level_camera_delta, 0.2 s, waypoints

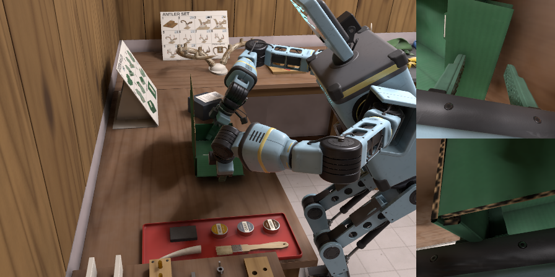R 7 768 1402, -50 86 -3, 5 -1 -100, 10. L 47 720 1089, -4 82 57, 7 57 -82, 57. Base. Camera 791, 0 49 87, 100 -1 0

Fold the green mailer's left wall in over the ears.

R497511501501501501498 L497498518501500500494 B499500500
